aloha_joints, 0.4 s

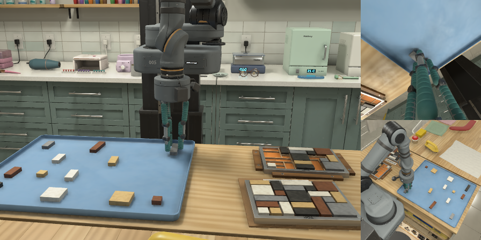R joints -80 96 46 129 -2 5 -19, 365 71 28, 0 0 -100, 2 -100 0, 31. Torso joints 863. Base. Camera 1324 215 406, -95 -12 -30, -12 99 0
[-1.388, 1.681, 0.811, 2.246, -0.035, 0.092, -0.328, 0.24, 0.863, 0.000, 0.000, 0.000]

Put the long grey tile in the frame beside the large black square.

[-1.387, 1.608, 0.685, 2.277, -0.055, 0.200, -0.457, 0.00, 0.863, 0.000, 0.000, 0.000]
